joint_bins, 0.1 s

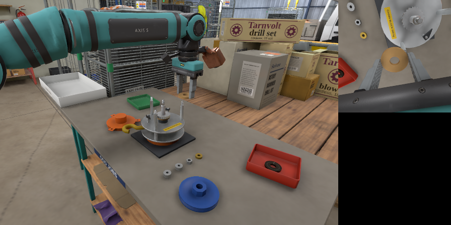R joints 5 11 78 0 91 -4, 768 -57 206, 1 0 -100, 1 100 0, 51. Base. Camera 260 -521 454, 61 66 -43, 74 -67 2

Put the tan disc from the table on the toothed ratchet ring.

124 124 133 128 127 132 106 128 128 128
